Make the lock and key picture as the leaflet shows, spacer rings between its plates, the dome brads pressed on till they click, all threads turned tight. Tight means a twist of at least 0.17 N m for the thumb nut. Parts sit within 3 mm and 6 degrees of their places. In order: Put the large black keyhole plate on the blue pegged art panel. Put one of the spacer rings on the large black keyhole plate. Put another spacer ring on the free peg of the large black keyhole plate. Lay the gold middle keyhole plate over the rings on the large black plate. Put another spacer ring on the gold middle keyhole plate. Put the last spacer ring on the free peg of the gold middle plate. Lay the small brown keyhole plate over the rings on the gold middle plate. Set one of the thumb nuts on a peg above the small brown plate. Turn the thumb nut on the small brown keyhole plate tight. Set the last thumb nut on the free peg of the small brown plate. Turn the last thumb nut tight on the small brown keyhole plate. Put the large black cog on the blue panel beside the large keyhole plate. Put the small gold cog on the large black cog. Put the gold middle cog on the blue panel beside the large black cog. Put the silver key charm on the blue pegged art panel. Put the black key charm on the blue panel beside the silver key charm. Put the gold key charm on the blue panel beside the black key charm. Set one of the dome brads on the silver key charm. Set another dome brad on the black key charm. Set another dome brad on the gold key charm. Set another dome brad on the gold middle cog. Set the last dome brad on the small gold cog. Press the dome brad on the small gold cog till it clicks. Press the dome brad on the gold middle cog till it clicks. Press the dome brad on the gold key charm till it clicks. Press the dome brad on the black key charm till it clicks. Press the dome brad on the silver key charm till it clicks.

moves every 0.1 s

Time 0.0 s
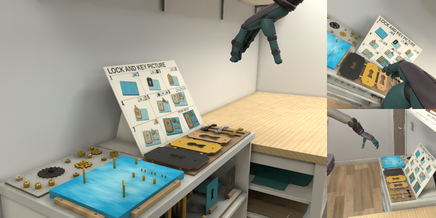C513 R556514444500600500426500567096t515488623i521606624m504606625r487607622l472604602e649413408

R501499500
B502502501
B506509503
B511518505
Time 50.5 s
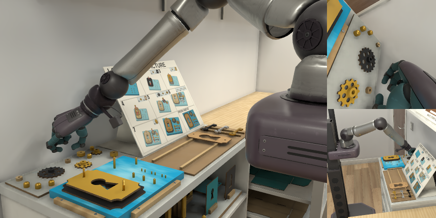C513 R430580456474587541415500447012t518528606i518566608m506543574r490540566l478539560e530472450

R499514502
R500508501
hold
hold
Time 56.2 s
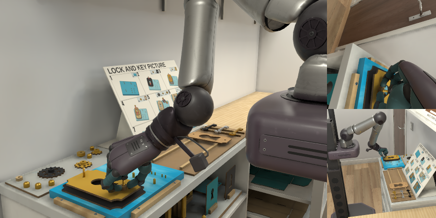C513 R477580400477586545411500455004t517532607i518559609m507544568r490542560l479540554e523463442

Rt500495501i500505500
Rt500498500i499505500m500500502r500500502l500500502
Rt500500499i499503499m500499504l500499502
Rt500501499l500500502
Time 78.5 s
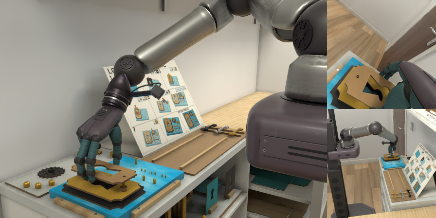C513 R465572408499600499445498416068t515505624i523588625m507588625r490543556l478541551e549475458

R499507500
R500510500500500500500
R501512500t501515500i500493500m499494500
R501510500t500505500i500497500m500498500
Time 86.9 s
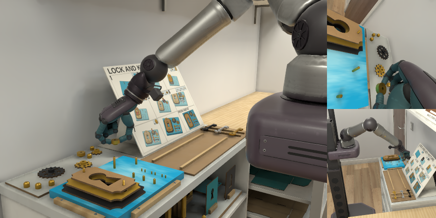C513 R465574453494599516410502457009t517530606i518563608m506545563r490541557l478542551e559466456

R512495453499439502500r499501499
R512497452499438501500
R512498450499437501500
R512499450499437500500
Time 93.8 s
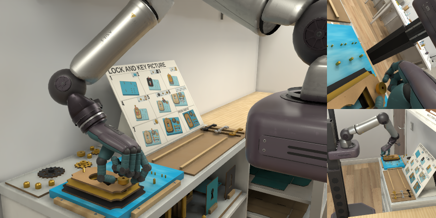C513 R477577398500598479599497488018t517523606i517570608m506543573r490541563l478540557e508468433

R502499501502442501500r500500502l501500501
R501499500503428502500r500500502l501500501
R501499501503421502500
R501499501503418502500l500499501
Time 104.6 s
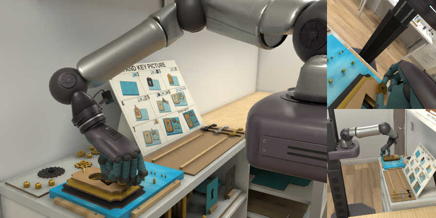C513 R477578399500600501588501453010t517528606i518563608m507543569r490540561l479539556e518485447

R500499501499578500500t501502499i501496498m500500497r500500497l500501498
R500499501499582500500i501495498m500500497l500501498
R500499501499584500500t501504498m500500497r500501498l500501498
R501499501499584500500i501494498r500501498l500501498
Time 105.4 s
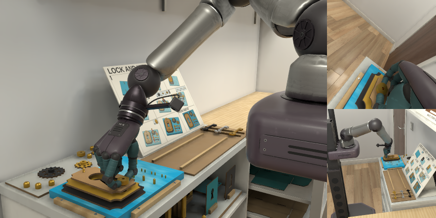C513 R476578400501600501448502415009t517530606i518562607m507544563r490542556l478542552e546466454

R502499499499579501500e440425428
R501498500501578501500e429442421
R501498501502578501500
R501498502504576500500
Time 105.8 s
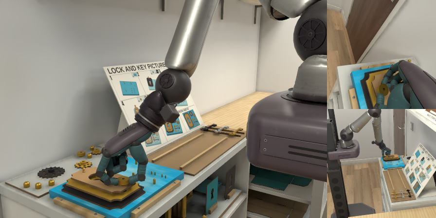C513 R477578399501600496400501493009t516529607i518562607m507545563r489542556l478542551e529447434

R502498502504574499500
R502498502504574499500e447497440
R503499501503575499500
R503499500503577499500
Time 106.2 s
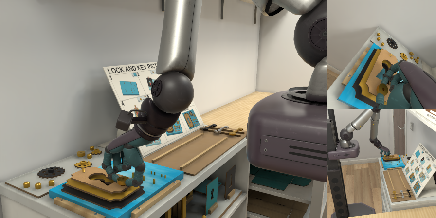C513 R477578400499600498419501558009t517529607i518562607m507545563r489542556l478542551e512445416

R503499499502579498500e469515471
R502499498501581498500
R502499498500583498500
R502499497500583498500
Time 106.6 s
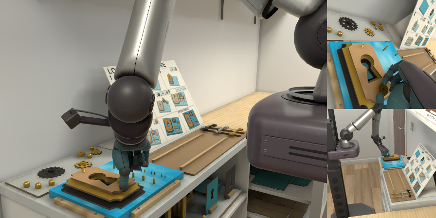C513 R477578400498600500501500600009t517529607i518562607m507545563r489542556l478542551e503450409

R502499497499584498500
R501499497499583499500
R501499498499584499500t500504498i501494497r500501500
R500499498499582499500t500502499i500497499
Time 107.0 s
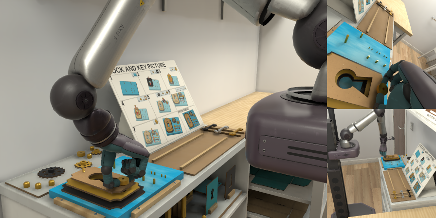C513 R477578399499600500571501570009t517530607i518562607m507545563r489542556l478542551e500457413

R500499498499579499500t500499500i500499500r500499500
R500499498499563499500t500497500i500502500r500499500
R500499499499540500500t500495500i500504500
R500499499499520500500t500494499i499507499m500499503r500499502l500499502
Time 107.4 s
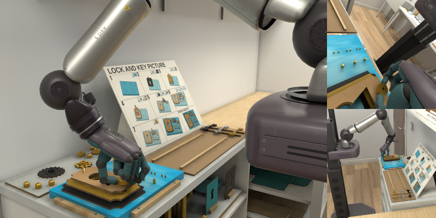C513 R477578399500600501600500498012t516527607i518564608m507545563r490542556l478542551e503462422

Rt500496500i499506500m500499506r500499504
Rt500499500i499503500l501498505
Rm500500506r500499506l501499503
Rm500500506l501498504
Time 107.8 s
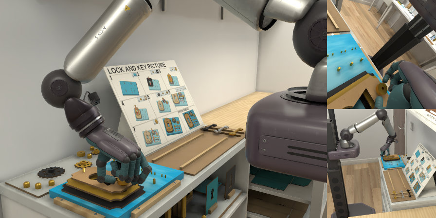C513 R477578399500600500599500487019t517523607i517570608m507544568r490541560l478540555e503462423

R502499500500486500500r500500504
R502499501500464500500r500500502l501499503
R503499501500442500500r500500502
R502499501500428500500
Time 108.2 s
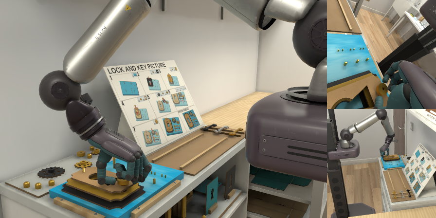C513 R477578399500600500599500516019t517523607i517570608m507544574r490540565l479539559e502461419

R502499501500421500500
R501498502500418500500
R501498502501417500500
R501498501501417500500
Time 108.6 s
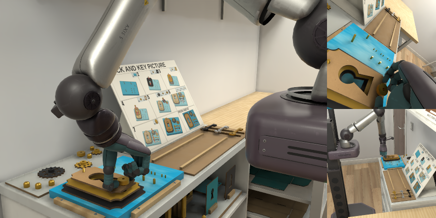C513 R478578400500600499553501585019t517523607i517570608m507544574r490540566l479539559e501455411

R500498501501417500500
R500499500500417500500
R501499500500418500500e522478507
R502499499500422500500
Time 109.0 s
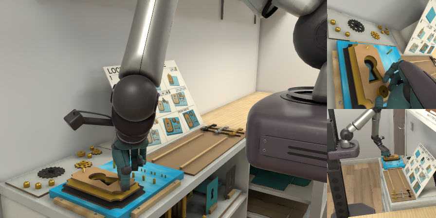C513 R476578401500600500467500595019t517523607i517570608m507544574r490540566l479539559e506447409

R503499498500425500500
R503499498499426500500e537492539
R503499498499427500500t500501499
R503499498499426500500
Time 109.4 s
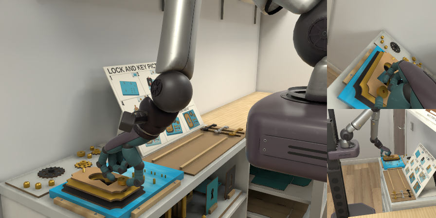C513 R476578400500600500414500551019t517523607i517570608m507544574r490540566l479539559e515444418

R504499499499425501500t500501500e562514567
R504500500500424501500e572531578
R504500502500424501500
R503500505501425501500
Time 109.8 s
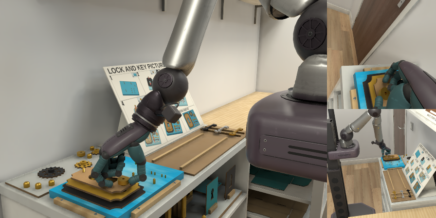C513 R476578397501600499404501473019t517524607i517570608m507544574r490540566l479539559e534450439

R502499508501425502500e563592571
R501498509501425502500e535591550
R500498506500422502500
R500498502499419500500
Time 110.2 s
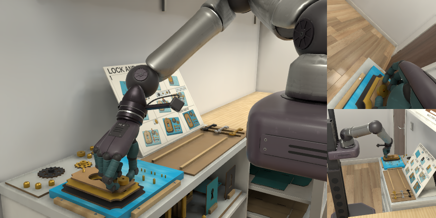C513 R477578399500600501454501411018t517524607i517570608m507544574r490540566l479539559e548476458

R501498500499418500500
R502498499499417499500
R503499499499417499500e433520475
R503499499499418498500t501505500i501495500
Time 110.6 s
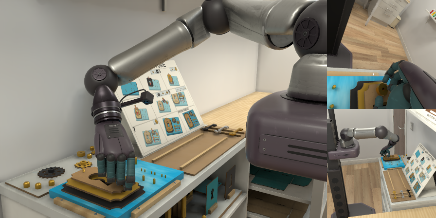C513 R477578399498600501539502408018t517524607i517570608m507544574r490540566l479539559e532487455

R503499499500420498500
R502499499500432498500i500495500e453501471
R502499499501455498500t499497499i500495500
Rt499497499i501495500
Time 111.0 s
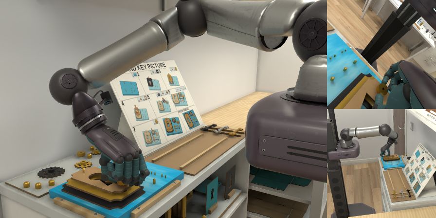C513 R477578399499600499595500470013t518527607i517565608m507544574r490540566l479539559e516488447

R501499500501491499500t499500499i500499499
R501499501500497500500t500504499i501497498m500500499r500501499l500501499
Rm500500497r500500497l500500497
Ri500498499
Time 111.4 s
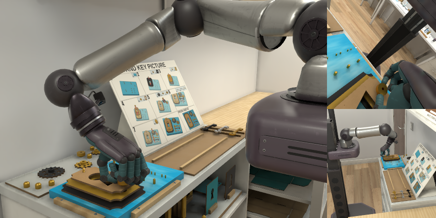C513 R477578399500600500597500477012t517527606i518564608m507544573r490540565l479539558e515488445

Rt500503500i500496499m500500497r500500497l501500497
Rt500502499m500500497r500500497
Rm500500497l501501498
Rm500500497r500501497l500501498
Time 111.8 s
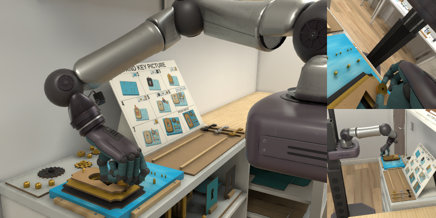C513 R477578399500600500597500477011t517528606i518564608m507544568r490540561l479539555e515488445

R502499501
hold
hold
R501500500500522500500m500500499r500501499l500501499
R501500500500545500500
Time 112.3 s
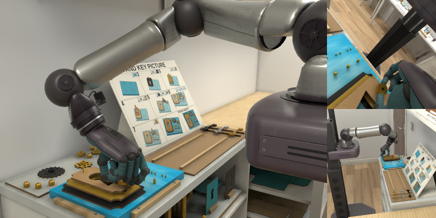C513 R477578399500600500596500474011t517528606i518564608m507544566r490541559l479540553e515488446

R500500500500566500500t501502499i501495498m500500499e544503528
R500499501500576500500t501503499m500501498r500501499
R500499501500581500500t501504498i501494497r500501498l500500499
R500499501499583500500t500505498i501493497m500501498e570488527
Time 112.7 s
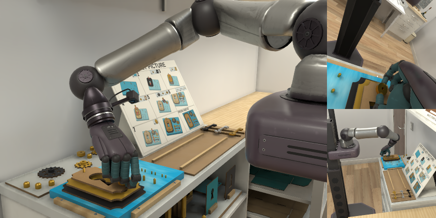C513 R477578399500600501554501416011t517529606i518563608m507545564r490542558l478541552e530487454

R500499501499584501500t501505498l500501499
R501499501499584501500t501506497i501492496
R501499501499582501500
R502499500499580501500i501492497
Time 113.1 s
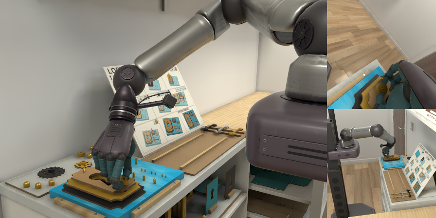C513 R477578400501600502468502405010t517529606i518563607m507545563r490543556l478542551e548478458

R502499498499577501500r499501499
R502499498499575501500
R501498499499573502500e427423417
R500497502501573502500
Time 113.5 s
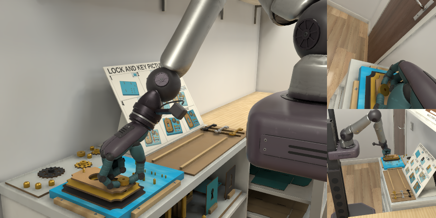C513 R477579399502600498409501458009t516529606i518562607m507545563r490543556l478542551e536452442

R500497504502573502500e431465418
R501497506504573501500e438480424
R502497507504572500500t501506497i501496498m500500499e448490432
R504498505504571499500e455496438
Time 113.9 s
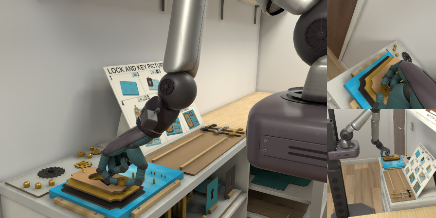C513 R476578399500600497406501533008t518530607i518561607m507545563r490543556l478542551e516443419

R505498504503570499500i501495498e464500446
R505498503502571499500e470505457
R505498502501574499500e476509470
R505498501501577499500e479515483
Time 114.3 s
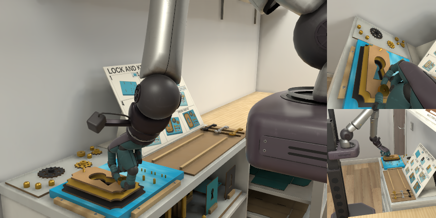C513 R477578400499600499454500589008t520530607i518561607m507545562r490543556l478542551e506444405

R505499499500580498500
R506499498500582498500
R506499497499583498500
R505499496499584499500
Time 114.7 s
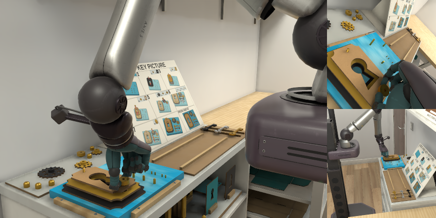C513 R477578400499600500527500596008t520530607i518561607m507545562r490543556l478542551e501451405

R504499496499584499500
R503498496499583499500t498503498i500497499
R502498496499580499500t500501500i500499500
R501498496499570499500t500498500i500501500e513519542
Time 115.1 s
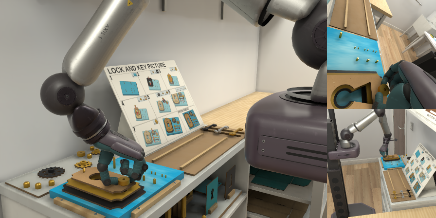C513 R478578400499600501596500529009t520530607i518562608m507545562r490543556l478542551e500457413

R501499496499547500500t500495501i500503499e512515534
R501499498499526500500t498493499i499508499m500499502r500499501l500499501e508510522
R500499499499510500500t498493499i499508499m500499506r500500503l500500503
Rt498498499i499505500r500499504l500499504
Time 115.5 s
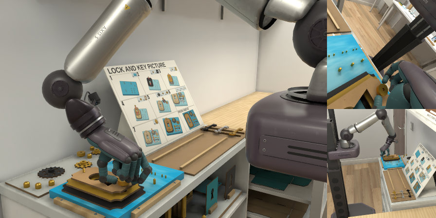C513 R478578399500600501599500489017t519524607i518568607m507545564r490543557l478542552e503461421

Rm500500506r501497505l501498506
Ri500499501m500500506r500498506
Rl500500502
R502500500500499500500m500499503r500500502l500500502
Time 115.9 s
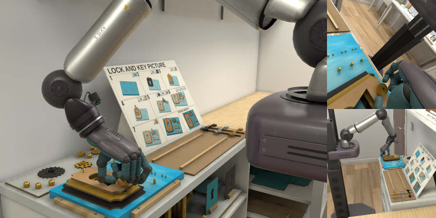C513 R477578399500600500599500487019t517523607i517570608m507544573r490541564l478540558e503461422

R502500500500483500500r500500502
R503499501500463501500
R503499501500442501500l501499501
R502498501500429500500
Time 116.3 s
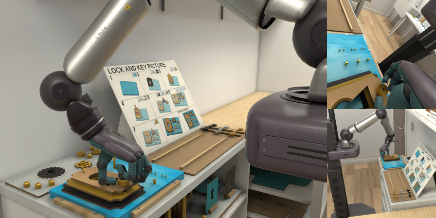C513 R478578399500600500598501517018t517523607i517570608m507543574r490540566l478539559e501460418

R502499501500422500500
R501499501501419500500
R501498502501417500500
R501498502501417500500
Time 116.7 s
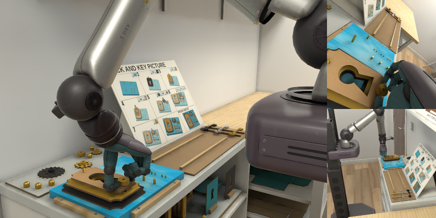C513 R478578399500600499561501579018t517523607i517570608m507543574r490540566l479539560e501454410

R501498501501417500500
R501499500500417500500
R501499499500419500500
R502499499500423500500t499501500e525484517
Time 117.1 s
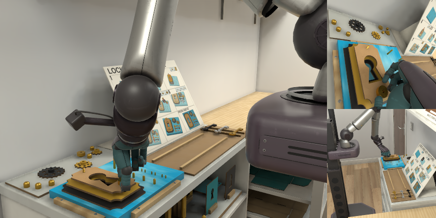C513 R477578400500600500466500594018t518523607i517570608m507543574r490540566l479539560e505446407

R503499499500425500500
R503499499500427500500
R502499498499427500500e543497551
R502500498499428500500
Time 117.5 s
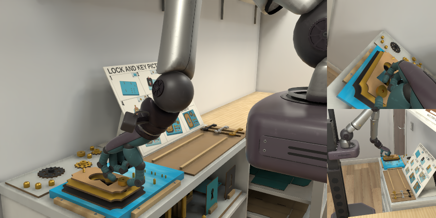C513 R476578400500600500413500550018t517523607i517570608m507543574r490540566l479539560e515443417

R503500499499428500500t500501499
R504500500499428501500
R504500502500427501500
R504500505501428501500e584577589
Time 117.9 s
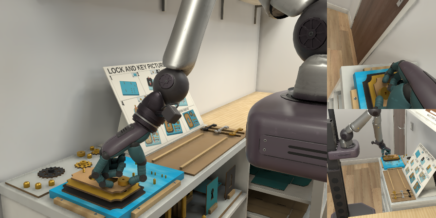C513 R476578397501600499403501475018t517524606i517570608m507543574r490540566l479539560e532449438

R502499508501428502500e572594577
R500498509501428502500e545597556
R499497506499425502500e511586533
R500498503499421501500e480568514
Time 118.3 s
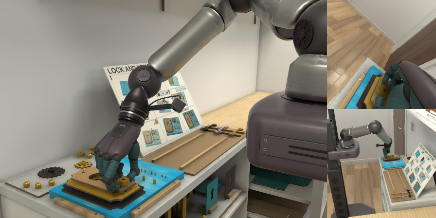C513 R477578399500600502459502409017t517524606i517570608m507543574r490540566l479539560e549476458

R501498501498419500500
R502499499499417499500
R502499499499417498500
R502499498500418498500e433511471
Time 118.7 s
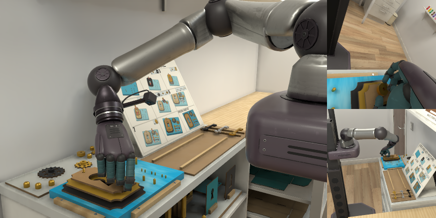C513 R477578399498600501544502410017t517524606i517570608m507543574r490540566l479539560e534488456

R502499498500423498500
R502498499500434498500t500505501i500495500
R502498500500456499500
Ri501495500
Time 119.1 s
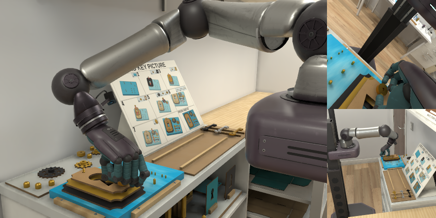C513 R477578398499600500593501463012t517527607i517566608m507543574r490540566l479539560e518489448

Rt500497500i501495500
Ri501495500
Ri500497500
Rt500503498i500498498l500500499
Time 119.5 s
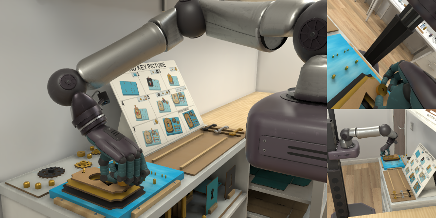C513 R478578398500600500596500471013t517525607i518562609m507543574r490540566l479539560e516489447

R500500500t501507498i501496497m500500497r500500497l500500498
Rt501508497i501493496l501500497
Rm500500497r500500497
Rt500507498i501491497m500500497r500500497l501501497
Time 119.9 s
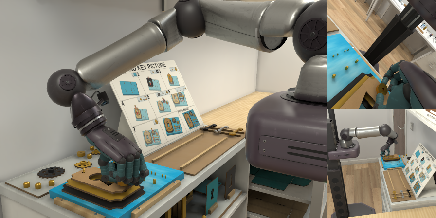C513 R477578399500600500596500471009t517529606i518562607m507543571r490540563l479539557e516489446

Rm500500497
Rm500500497r500500497l500500498
Rm500500497r500500497l500500498
hold
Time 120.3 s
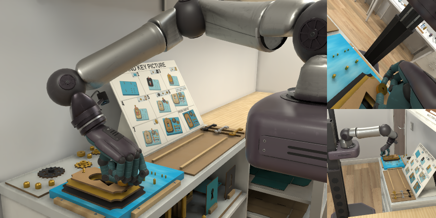C513 R477578399500600500596500470008t517530606i518562608m507543567r490540560l479539554e516489446

Rm500500497r500501497l500501498
hold
R501500500500508500500
R501500500500529500500m500501499r500501499l500501499e518506513
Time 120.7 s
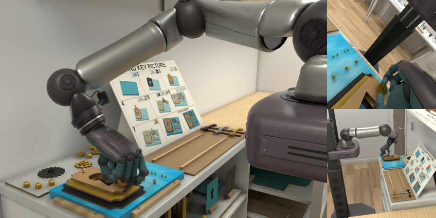C513 R477578399500600500595500469008t517530607i518562608m507543564r490541557l478540552e516489447

R501500500500551500500
R500500500500568500500
R500500500500577500500m500501499r499501499l500501499e560499530
R500500501500581500500
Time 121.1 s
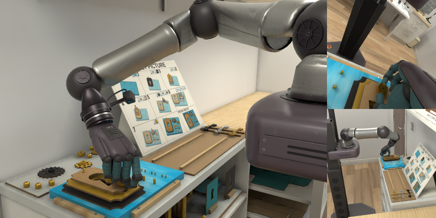C513 R477578399500600501560501420009t517530606i518562608m507544563r490542556l478542551e528489454

R500500501499583500500
R500500501499583501500
R500500501499583501500
R501500501499580501500
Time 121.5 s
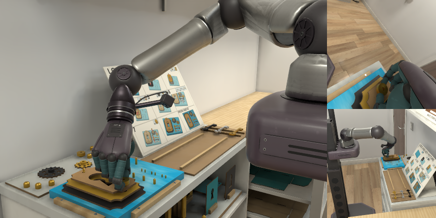C513 R477578399501600502476502403009t517530606i518562608m507545563r490542556l478542551e547481459

R502500500499576501500
R502500499499574501500
R502499499499573501500e427410416
R501498501500572502500
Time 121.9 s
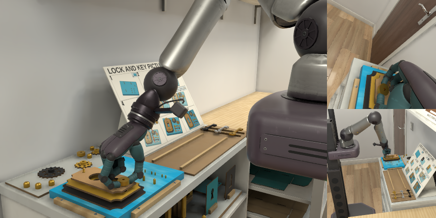C513 R477579399502600498413501450009t515530606i518562608m507545563r490542556l478542551e539454445

R500498503502572502500
R501498504504571501500e432473417
R502498504505570500500e441486424
R503499503504569499500e451494431
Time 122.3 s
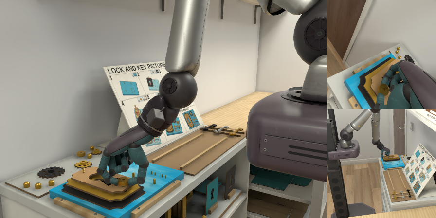C513 R477578399500600497403501524009t516529607i518562608m507545563r490542556l478542551e518443421

R503499502503569499500
R504499501502569499500e467503450
R504499500502571499500e474509468
R504499499501572498500e479514483
